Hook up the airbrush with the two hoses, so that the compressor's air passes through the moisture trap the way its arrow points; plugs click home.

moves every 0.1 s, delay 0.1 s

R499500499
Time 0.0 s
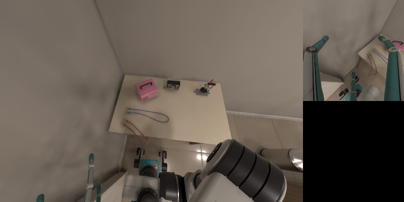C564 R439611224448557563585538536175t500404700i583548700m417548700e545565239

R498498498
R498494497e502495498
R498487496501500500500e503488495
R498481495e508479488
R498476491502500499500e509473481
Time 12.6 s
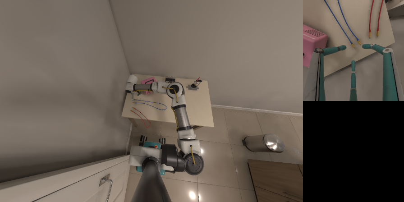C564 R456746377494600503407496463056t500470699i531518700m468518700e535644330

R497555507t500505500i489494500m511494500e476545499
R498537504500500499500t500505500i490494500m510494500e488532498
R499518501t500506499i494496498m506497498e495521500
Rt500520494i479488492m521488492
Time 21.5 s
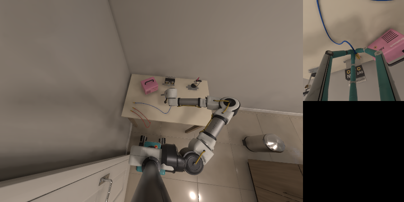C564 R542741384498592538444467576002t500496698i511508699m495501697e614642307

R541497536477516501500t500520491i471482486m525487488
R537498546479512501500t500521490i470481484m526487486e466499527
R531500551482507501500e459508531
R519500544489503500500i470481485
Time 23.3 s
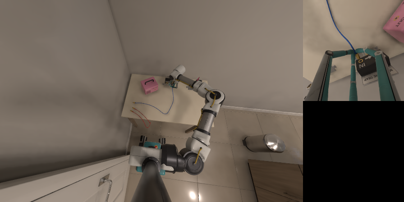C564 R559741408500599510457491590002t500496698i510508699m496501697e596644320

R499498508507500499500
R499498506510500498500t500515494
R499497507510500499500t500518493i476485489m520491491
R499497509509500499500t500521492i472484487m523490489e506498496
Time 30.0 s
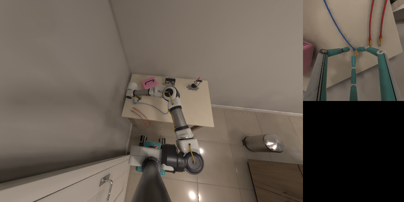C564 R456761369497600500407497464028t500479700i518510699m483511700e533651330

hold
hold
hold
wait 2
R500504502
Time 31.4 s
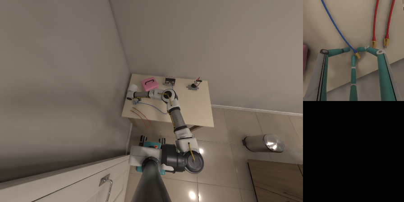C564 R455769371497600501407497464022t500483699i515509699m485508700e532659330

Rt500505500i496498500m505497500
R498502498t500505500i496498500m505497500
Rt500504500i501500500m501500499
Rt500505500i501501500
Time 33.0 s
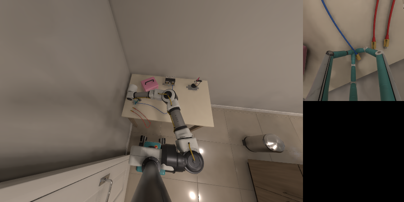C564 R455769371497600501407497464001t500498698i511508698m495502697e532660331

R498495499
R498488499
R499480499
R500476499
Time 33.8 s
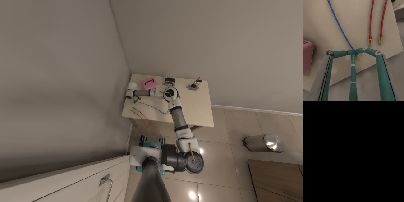C564 R455760371496600501407497464001t500498698i511508698m495502697e535654331

hold
hold
R508490500501502501500e511489501
R518482502504504502500
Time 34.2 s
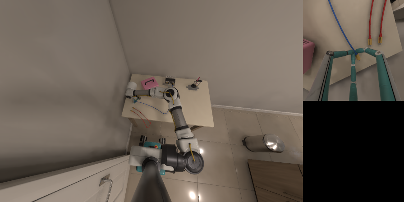C564 R455759370496600501407497464001t500498698i510508698m495502697e535653331

R531476504511508506500
R538478502518511511500
R542482500522514515500
R541487496523514517500
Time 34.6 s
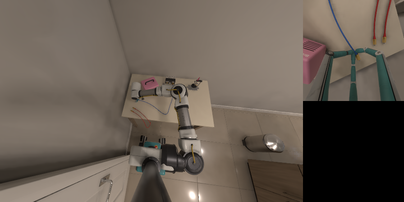C565 R466752374489598518404494473001t500498698i510508698m495502697e556641331

R541490495522515517500
R542492497520517516500
R546493501513520514500
R549494505506522511500
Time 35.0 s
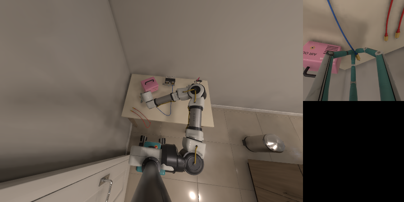C564 R480747375477586546403479489001t500498698i510508698m495502697e581646327

R552496509500522509500
R553498512496522507500e540506482
R551501515489521503500e525491487
R547503518482519499500e509478493
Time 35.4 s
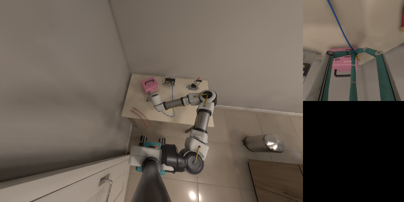C564 R499746379481584551406468516001t500498698i510508698m495502697e595649321

R540505522476516497500
R535508526473514496500
R527515532472510496500
R518520536475507496500
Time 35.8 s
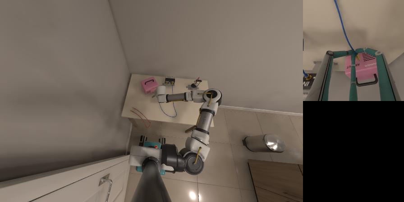C564 R515750387492596528411481542001t500498698i510508698m495502697e590643323

R507520531482504498500
R499516522
R497508511497500499500
hold
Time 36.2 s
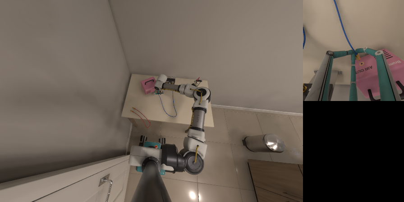C565 R518758395495600508413492549001t500498698i510508698m495502697e579650327

hold
hold
hold
hold
hold
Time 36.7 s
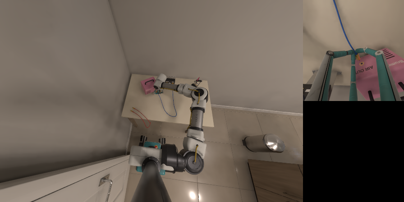C564 R518758396496600507413493549001t500498698i510508698m495502697e579650328

hold
hold
R499499500
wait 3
R496499502501499500500
R493499506
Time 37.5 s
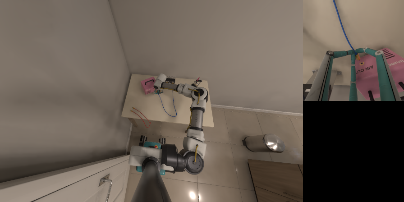C564 R518758397496600508413492548001t500498698i510508698m495502697e578650328

R492499509501499500500
R492499510501499501500
R493498509505499502500
R494496507509500504500e511496496
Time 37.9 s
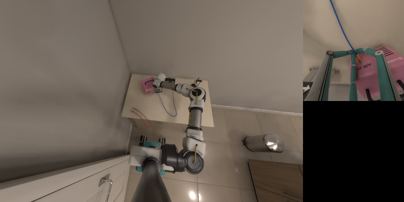C564 R516758400494599510412491547001t500497698i510507698m495501697e576652329

R494495508512500505500t500522490
R493495509512500505500
R491496509509500504500m524488488
R489496511506500503500
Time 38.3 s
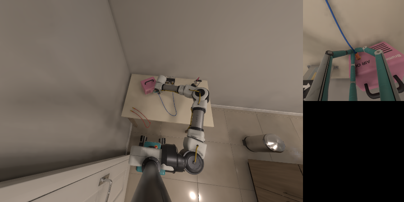C564 R514758403489597522413480546002t500494699i512503698m496499696e580650328

hold
R491497508502499501500
hold
hold
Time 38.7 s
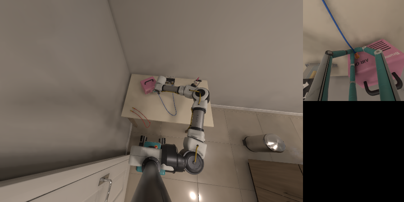C564 R512757405488596525414478545003t500494699i512503698m495498696e580651328

hold
R497497500
R500498497
R502498494
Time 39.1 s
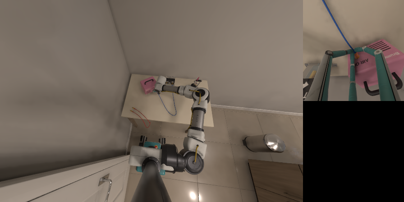C564 R513757405488596525413478545002t500495699i512503698m495499696e581650327

R502498492
hold
hold
R500499496
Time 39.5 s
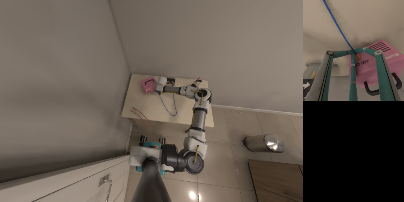C565 R514757403488596525413477545001t500497698i510506698m495501697e584650326

hold
hold
R500498498500500500500
hold
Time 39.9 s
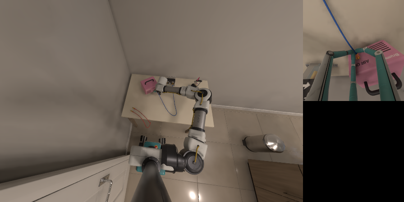C565 R515757403487596525413477544001t500497698i510507698m495502697e584650326

hold
hold
R499499499
hold
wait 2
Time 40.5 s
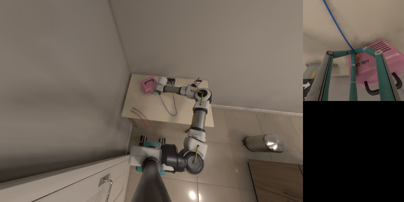C564 R515757403487596525413477545001t500497698i511506698m495502697e584650326

R499499498t500522490
R500499496t500512494i481489491m514493493
R500499495t500494499i496498498m498502500
Rt500483501i506503501m488508503
Rt500482502i508503501m488508503
Rt500484502i509504501m490507502
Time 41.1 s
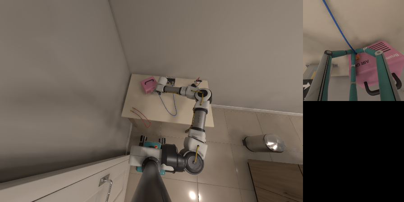C564 R515757402488596525413477544015t500486698i513508699m489505698e585650326

Rt500496501i503502501m495504501
Rt500501500m498501500
hold
R500499498
R500498497m498502501
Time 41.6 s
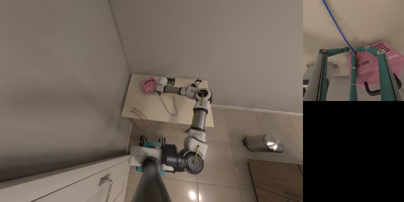C564 R515757402487596525413477544028t500479699i518511700m483509699e585650326

R501496495
R502494493
R502489492m501499500
R502483490
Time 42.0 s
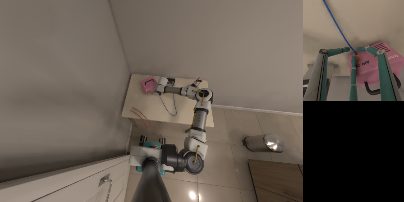C564 R516756401487596525413477544030t500479699i518511700m481511700e587649325

R500476484
R496473476503499500500
R483472465509497499500e515480490
R470475456516495499500
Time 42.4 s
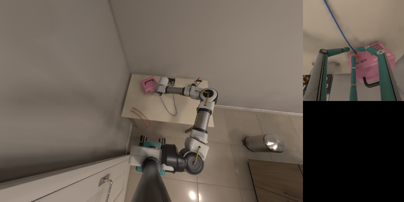C564 R515748395487595528413476543029t500479699i518511700m482510700e592643322

R458480453520492500500
R451486454521490502500
R446493458517487503500
R442497460511485502500e482517511
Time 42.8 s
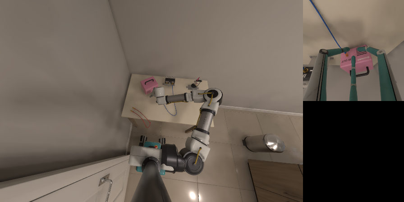C564 R501741380483586548410467528029t500479699i518511700m482510700e593645322

R440502463505484501500e472511514
R440506464500484498500e462504516
R442511469492485494500e449491517
R445513474484486490500e438477515
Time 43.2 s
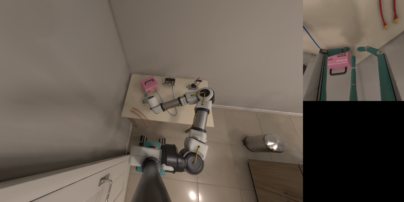C564 R479742367474584548406466508029t500479699i518511700m482510700e579646327

R450516480477489486500e427475512
R453520482474491484500
R456526482474492483500
R459532481476494485500
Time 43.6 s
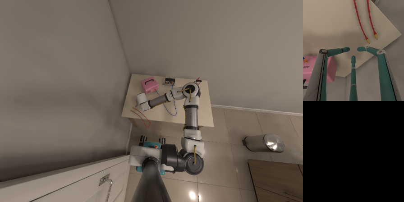C564 R463750358485597521401485501029t500479699i518511700m482510700e552641331

R470531483484496489500
R482524488492498495500
R493513494
R498505497
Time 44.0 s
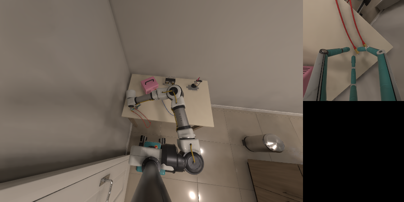C564 R455761352497600502400497498029t500479699i518511700m482510700e539650331

R500501499
hold
hold
hold
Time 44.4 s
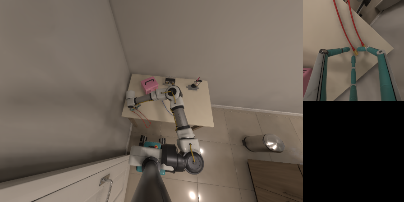C564 R454762352497600502400497498029t500479699i518511700m482510700e538650331

hold
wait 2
R500504501499500499500
R501510503
R500514502
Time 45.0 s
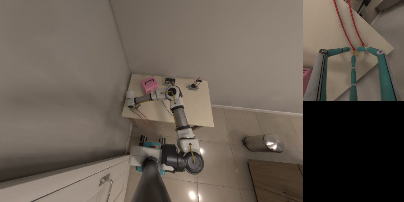C564 R454763352497600501400497498029t500479699i518511700m482510700e537651331

R500514501e495509500
R499512500e495507500
R499509499t500503500i497498500m503498500
R499506498t500505500i495497500m505497500
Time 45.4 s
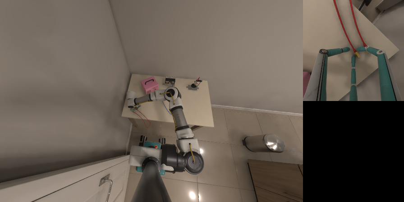C564 R454768352497600501400497498027t500480699i517510700m483510700e536653331

R499503498t500505500i495497500m505497500
Rt500505500i495497500m505497500
Rt500505500i495497500m505497500
R500502499t500505500i499499500m506497500
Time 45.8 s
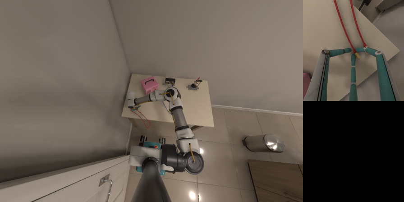C564 R454768352497600501400497498015t500487699i513507700m488506700e536654331

Rt500505500m506497499
Rt500505500m507497499
R500502498t500505500m507497499
Rt500505500
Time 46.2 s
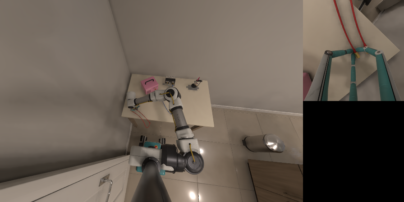C564 R454768352497600502400497498009t500493699i514507700m491504700e536654331

Rt500504500m506497499
R500503497t500501499i497499499m503500499
Rt500509496i485492495m514493494
Rt500518492i474485489m525487488
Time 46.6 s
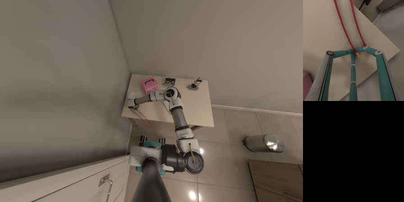C564 R454768352497600502400497498006t500496699i513508699m492503700e536654331

Rt500523489i468481484m532484483
R500503499i469482485m531484483
hold
hold
